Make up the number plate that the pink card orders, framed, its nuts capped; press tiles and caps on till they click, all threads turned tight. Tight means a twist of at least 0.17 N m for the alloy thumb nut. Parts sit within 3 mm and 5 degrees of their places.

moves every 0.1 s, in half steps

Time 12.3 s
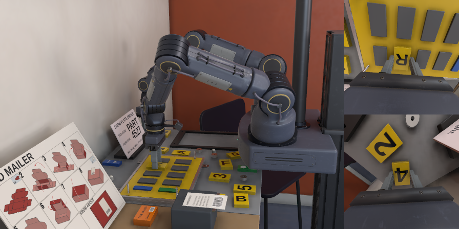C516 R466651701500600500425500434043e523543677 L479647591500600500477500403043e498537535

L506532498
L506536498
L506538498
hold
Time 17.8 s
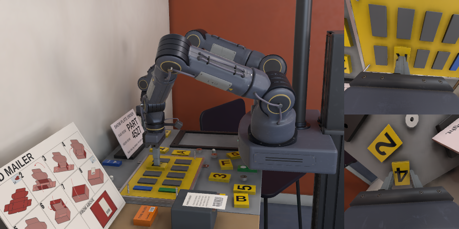C516 R466649701500600500425500434043e524542677 L479646591500600500477500403000e498537534

R506418483500498500500 L506450461500480500500
R513412452500494500500 L510436427501462502500
R519420417500490500500 L514442400501448502500
R521434395500488500500 L515454385500444500500
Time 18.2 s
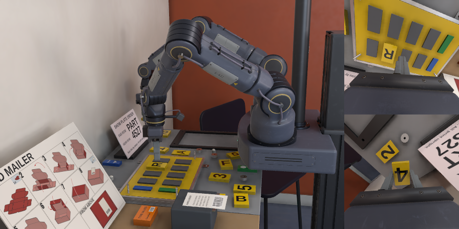C516 R468632691499600500427500431043e529527671 L481634577500600500503500400000e508525523

R523452388499486498500 L514462383502444499500
R523466384499484498500 L514466383499446498500
R524472381500484500500 L515466380499450498500e573462445
R523478379500486500500 L515468380500454500500e573468452
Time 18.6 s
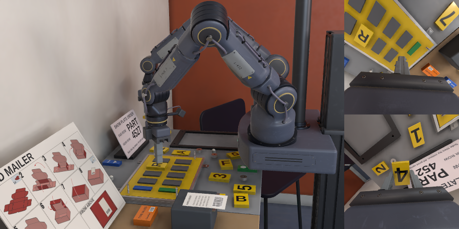C516 R472623666500600500436500424043e534516659 L483627551500600500542500409000e524515511

R524482376500486500500 L516470378500456500500
R526486376498484501500 L515472380500462500500
R525490378497484499500 L514474383498466501500
R526496380499486498500 L514474387498472501500
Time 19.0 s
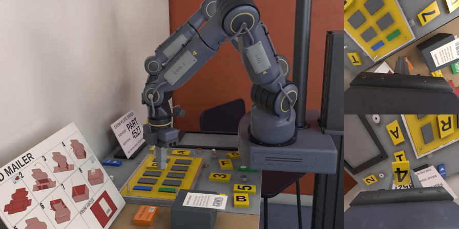C516 R478620639500600500445500417043e537511647 L486621525500600501567501426000e540508504

R525500378500486500500 L513476396499480498500
R524502381500484500500 L511480414499488498500
R525504378498484501500 L510484432498492501500
R525508378498484501500 L508490456
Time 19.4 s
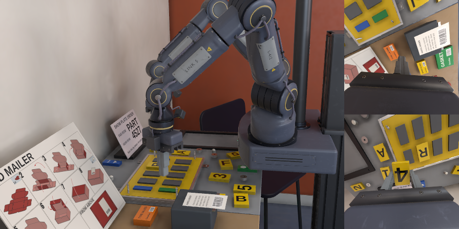C516 R483621612500600500454500411043e539511633 L488617505500600500575500434000e547506502

R525510378498484501500 L507492474
R524516381500486500500 L504496488
R525520383500486500500
R525528383498486501500
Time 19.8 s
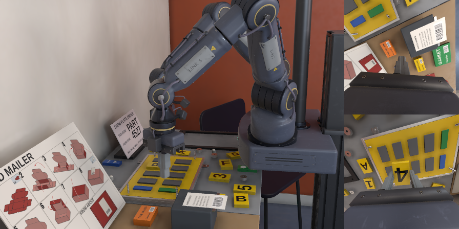C516 R487624589500600501464501407043e539516618 L489616502500600500575500434000e548506502

R523534388498486501500
R521544395498486501500
R521552410498488501500
R517556433498492501500
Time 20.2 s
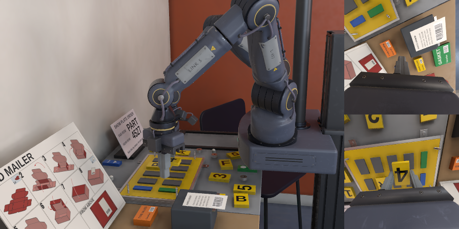C516 R492634563500600500474500403043e539527603 L489616502500600500575500434000e548506502

R510554460500496500500
R503540481500498500500
R502526495
R503512501
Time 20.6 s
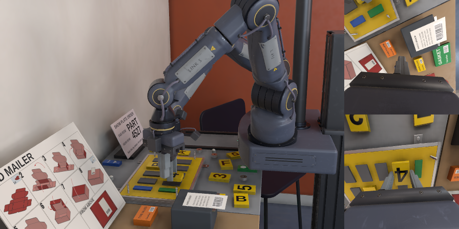C516 R493643557500600500476500403043e538535598 L489616502500600500575500434000e548505502

hold
hold
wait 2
R501498504 L501498504
hold
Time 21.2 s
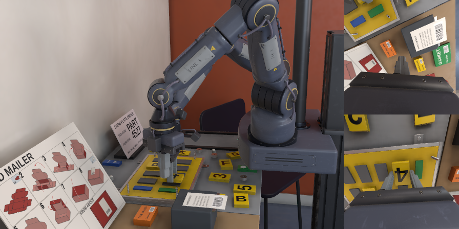C516 R493644557500600500476500403043e538535598 L489616502500600500575500434000e548506502

R501498504
hold
hold
R501506502
R501512502
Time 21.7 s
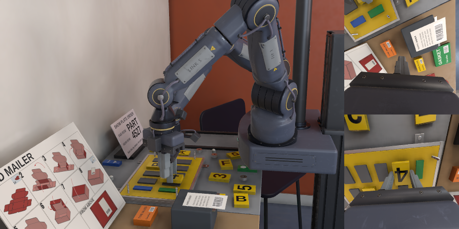C516 R493645557500600500476500403043e537536598 L489616502500600500575500434000e548506502

R501512502
R503510501
R503508501
R503508501
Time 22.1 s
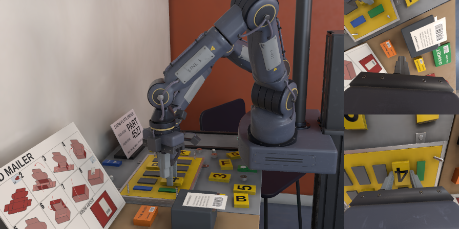C516 R493647557500600500476500403043e537537598 L489616502500600500575500434000e548506502

R503508501
R503510501
R503516501
R503522501
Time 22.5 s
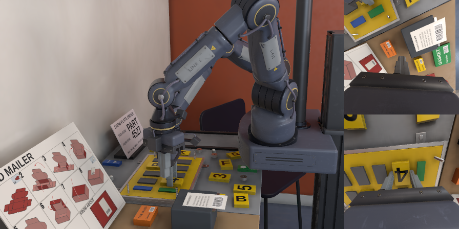C516 R493648557500600500476500403043e536538597 L489616502500600500575500434000e548506502

R503528503
R503532503
hold
hold
R503516503
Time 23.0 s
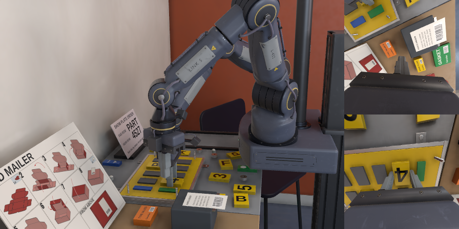C516 R493648557500600500476500403043e536539597 L489616502500600500575500434000e548506502

R503502503498500501510
R503498503498500501508
hold
L503496503500500500500
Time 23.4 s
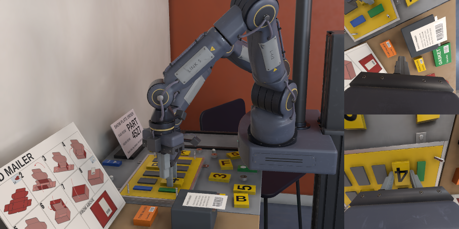C516 R493648557500600500476500403043e537538597 L489616502500600500575500434000e548506502

hold
hold
R502496499
R502486499
